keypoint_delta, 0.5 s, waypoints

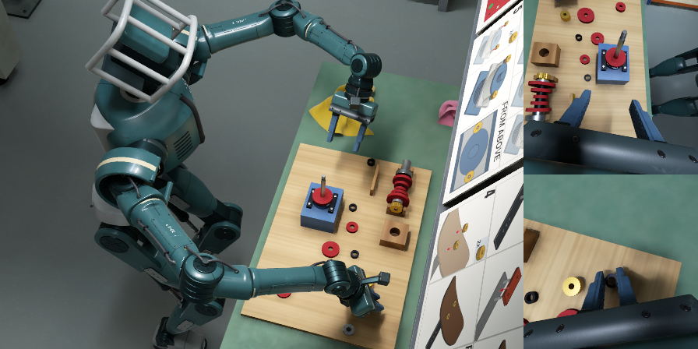R 211 1615 801, 52 84 12, 22 0 -97, 19. L 152 1482 1194, -26 84 -48, -89 -1 46, 62. Base. Camera 2521, -3 80 59, 100 4 0

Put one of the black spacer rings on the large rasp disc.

R443392642502500492498500509 L500500500 B500500500
